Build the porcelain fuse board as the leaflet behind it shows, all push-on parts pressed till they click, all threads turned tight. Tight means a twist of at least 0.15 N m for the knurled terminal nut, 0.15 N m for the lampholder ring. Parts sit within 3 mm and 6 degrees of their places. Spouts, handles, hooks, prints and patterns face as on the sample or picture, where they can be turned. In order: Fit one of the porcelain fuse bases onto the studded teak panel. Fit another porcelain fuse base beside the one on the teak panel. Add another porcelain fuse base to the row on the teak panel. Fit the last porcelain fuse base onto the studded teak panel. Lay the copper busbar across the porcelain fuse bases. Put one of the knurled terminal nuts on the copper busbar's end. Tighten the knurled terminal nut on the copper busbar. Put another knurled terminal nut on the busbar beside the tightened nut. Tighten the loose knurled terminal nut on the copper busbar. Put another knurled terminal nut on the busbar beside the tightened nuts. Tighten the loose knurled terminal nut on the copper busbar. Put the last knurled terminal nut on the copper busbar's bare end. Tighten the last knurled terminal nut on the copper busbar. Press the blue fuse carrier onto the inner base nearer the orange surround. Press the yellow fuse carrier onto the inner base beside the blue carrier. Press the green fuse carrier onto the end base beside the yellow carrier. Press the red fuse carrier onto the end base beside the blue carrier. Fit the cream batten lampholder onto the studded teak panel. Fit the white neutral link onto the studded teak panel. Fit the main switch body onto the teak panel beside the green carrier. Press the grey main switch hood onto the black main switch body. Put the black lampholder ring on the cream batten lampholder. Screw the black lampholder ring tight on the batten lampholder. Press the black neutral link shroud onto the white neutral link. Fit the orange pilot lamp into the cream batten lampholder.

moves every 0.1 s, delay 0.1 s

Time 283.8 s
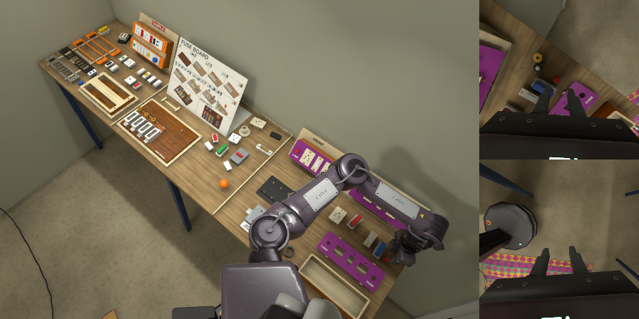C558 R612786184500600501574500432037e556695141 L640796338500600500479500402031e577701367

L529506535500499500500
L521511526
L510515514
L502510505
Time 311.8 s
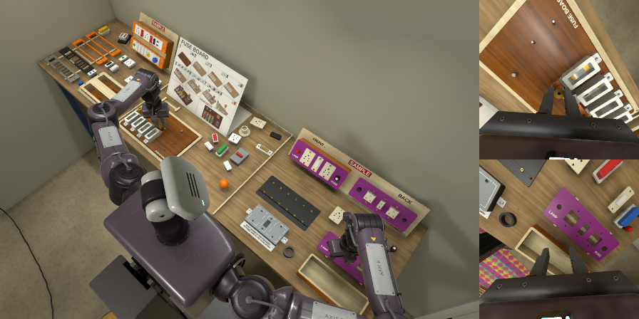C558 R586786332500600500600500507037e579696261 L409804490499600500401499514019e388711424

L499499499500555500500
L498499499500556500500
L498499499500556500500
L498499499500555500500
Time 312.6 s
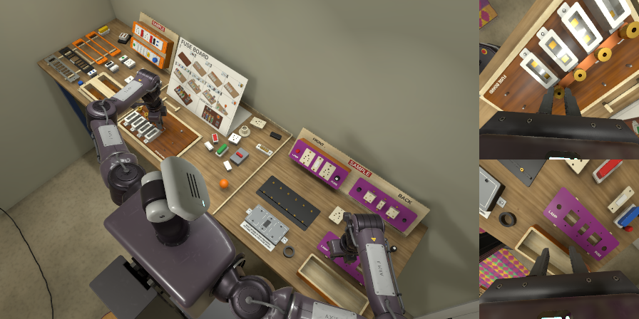C558 R586786332500600500600500507037e579696261 L409804490500600500511500599019e387709424

L498498500501556500500
L498498500501556500500
L498498500501555500500
L498498500501555500500
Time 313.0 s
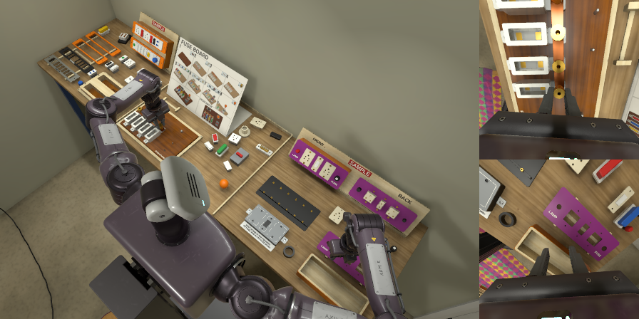C558 R586786332500600500600500507037e579695262 L409804490500600500587500550019e388707424

L498498500501555500500
L499498500501555500500
L499498500501555500500e505494504
L499498500500555500500
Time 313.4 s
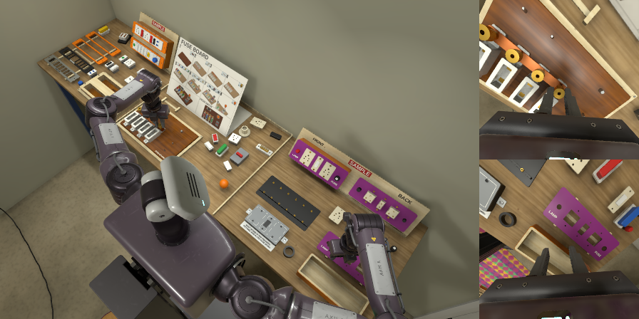C558 R586786332500600500600500507037e579695262 L409805490500600500596500471019e388705424

L499498500500556499500
L499498500500556499500
L499498500501555500500
L500498500501555500500
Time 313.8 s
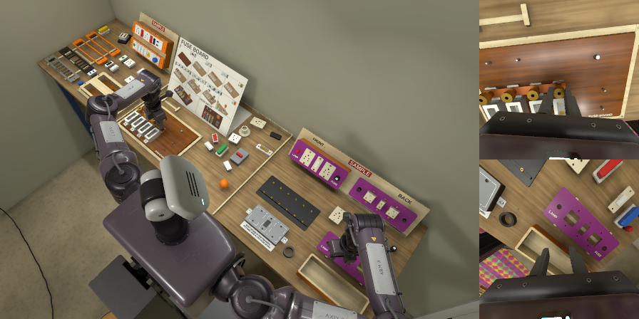C558 R586786332500600500600500507037e579695262 L409805490500600499543499410019e389704425

L500498500500552500510
L500498499500532500509
L500498499500511500500
hold
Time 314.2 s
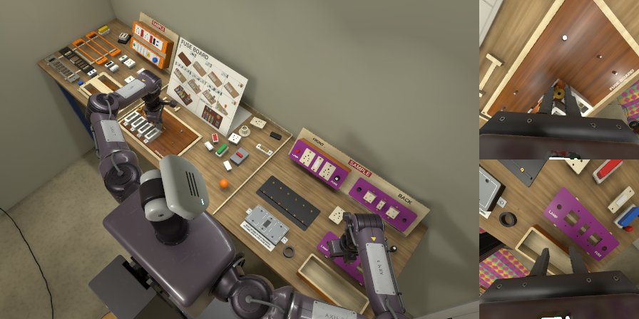C558 R586786332500600500600500507037e579695262 L409805490500600499486499401019e390703425

hold
hold
hold
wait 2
L500499499501475500500
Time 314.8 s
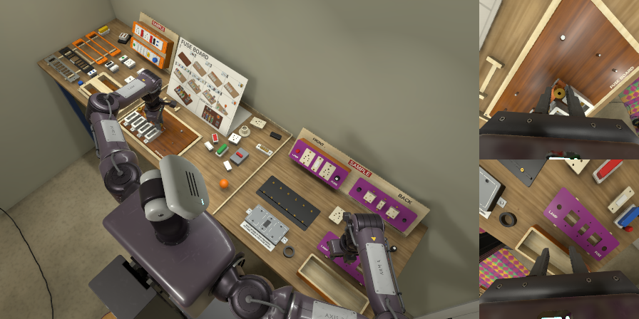C558 R586786332500600500600500507037e579695262 L409804490500600499485499401028e390703425

L500499499501450500500
L499499498500442500500
L499499498500441499500
L500499499500441500500
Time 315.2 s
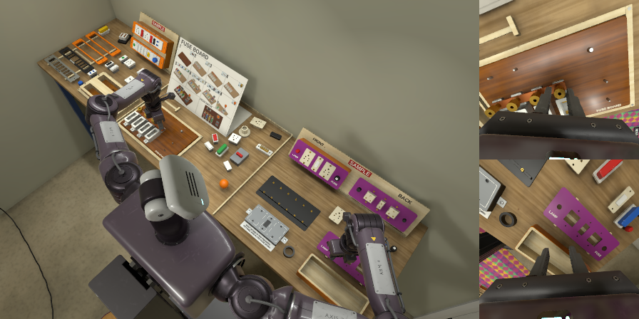C558 R586786332500600500600500507037e579695262 L409804490501600500561499421028e388705425

L500499498500441500500
L500499498500441500500
L499499499500440500500
L500498499500440500500
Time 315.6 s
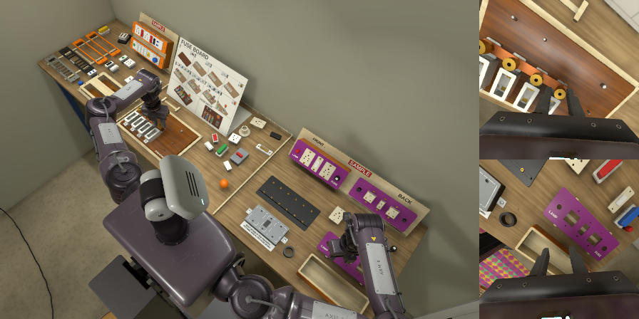C558 R586786332500600500600500507037e579695262 L409804490501600500600499499028e388707424

L500499498500441500500e502501501
L500499499500441500500
L501498499500441500500
L500499498500441500500
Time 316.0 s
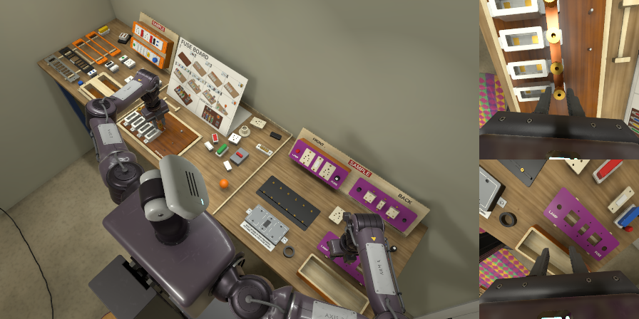C558 R586786332500600500600500507037e579695262 L409804490500600500564500577028e388708424

L499499498500441500500
L500499498500440500500
L500499499500440500500
L500499499500441500500
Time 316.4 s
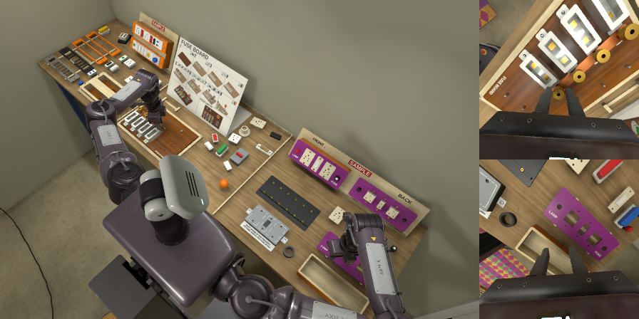C558 R586786332500600500600500507037e579695262 L409804490500600501479499598028e387710423

L500499498500441500500
L500499498500441500500e504502502
L500499498500441500500
L500498499500440500500
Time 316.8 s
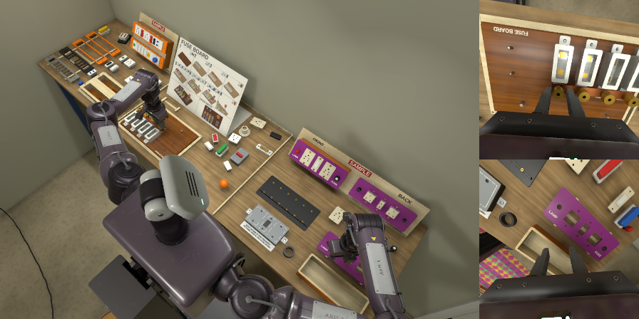C558 R586786332500600500600500507037e579695262 L409804490499600500411499545028e388711423

L499499498500440500472
L500499498500441500500
L500499498500445500500
L500499498500465500500
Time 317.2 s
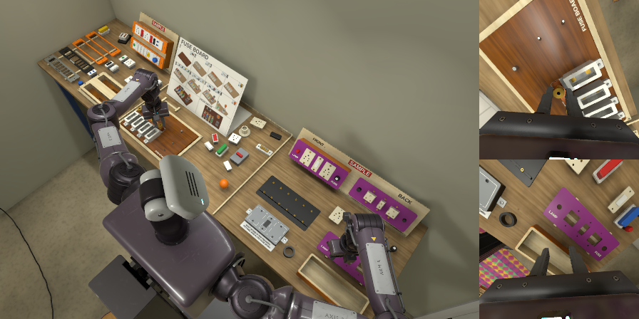C558 R586786332500600500600500507037e579695262 L409804490499600500408499460021e388713423

hold
hold
L499499498500500500500
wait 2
L499499499500523500500
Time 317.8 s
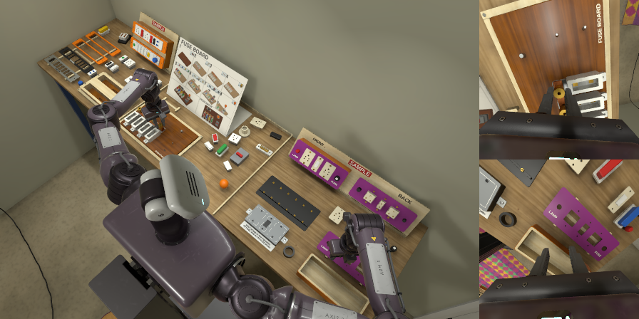C558 R586786332500600500600500507037e579695262 L409804490500600499413499450021e388714423

L499499499500547500500
L499499499500555500500e504494503
L499499498500555500500
L499499498500555500500
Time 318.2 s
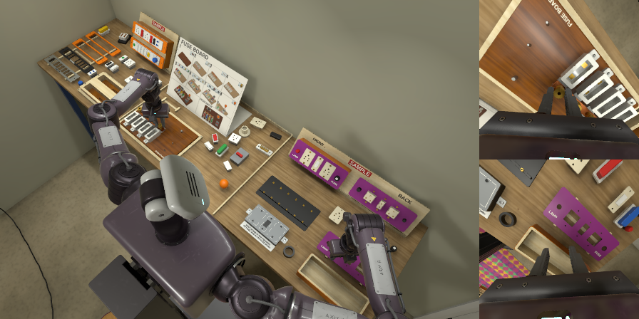C558 R586786332500600500600500507037e579695262 L409804490499600500403499523021e388711424

L499499499500555500500
L498499499500555500500
L498499499500555500500
L498499499500555500500
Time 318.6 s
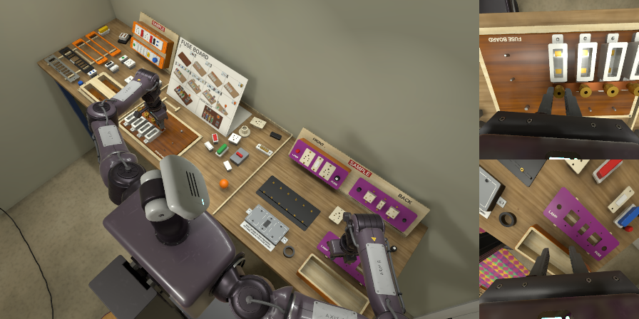C558 R586786332500600500600500507037e579695262 L409804490499600500451500587021e388710424

L498499499500555500500
L498499499500555500500
L498499499500555500500
L498499500500555500500
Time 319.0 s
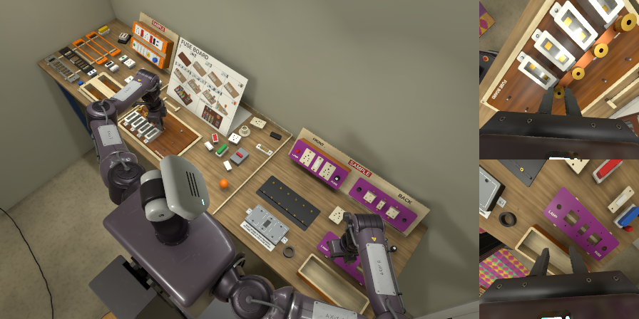C558 R586786332500600500600500507037e579695262 L409804490500600500531500595021e387709424

L498498500500554500500e505493503
L498498500501554500500
L498498500501555500500
L498498500501555500500
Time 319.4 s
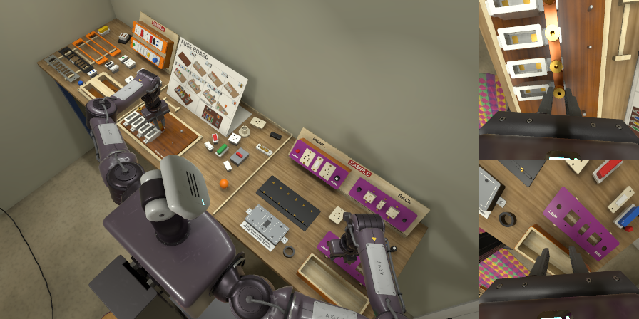C558 R586786332500600500600500507037e579695262 L409804490500600500591500543021e388707424

L499498500501555500500
L499498500501555500500
L499498500501555500500
L499498500501555500500
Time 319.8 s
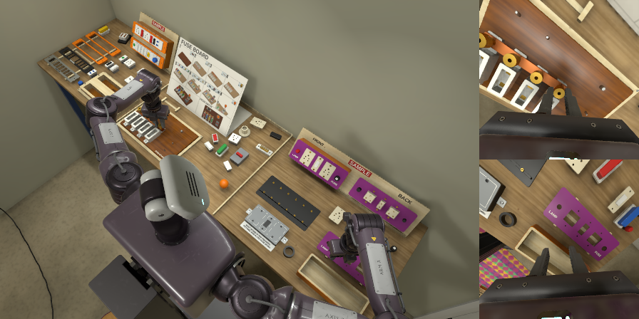C558 R586786332500600500600500507037e579695262 L409805490500600500596500472021e388706424

L499498500500555499500
L499498500500555499500
L499498500501555500500
L500498500501555500500e505492503
